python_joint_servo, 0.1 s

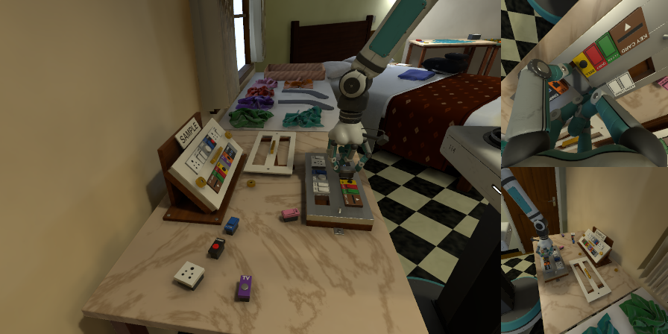R joints 23 16 135 1 28 -24, 395 -141 876, 0 1 -100, 100 -1 0, 35, tips 0 -44 147, -20 7 90, 9 14 148, -9 14 148, 14 4 117. Torso joints 669. Base. Camera 541 583 1294, 17 -84 -51, -99 -17 -5
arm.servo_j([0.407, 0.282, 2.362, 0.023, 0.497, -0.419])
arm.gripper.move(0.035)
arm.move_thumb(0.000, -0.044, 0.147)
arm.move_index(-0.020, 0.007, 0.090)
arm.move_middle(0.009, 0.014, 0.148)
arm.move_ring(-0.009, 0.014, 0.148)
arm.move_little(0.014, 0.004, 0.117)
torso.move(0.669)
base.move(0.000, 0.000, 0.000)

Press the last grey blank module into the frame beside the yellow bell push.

arm.servo_j([0.420, 0.293, 2.357, 0.001, 0.492, -0.425])
arm.gripper.move(0.020)
arm.move_thumb(0.000, -0.030, 0.144)
arm.move_index(-0.020, 0.007, 0.093)
arm.move_middle(0.009, 0.006, 0.145)
arm.move_ring(-0.009, 0.005, 0.144)
arm.move_little(0.017, 0.006, 0.113)
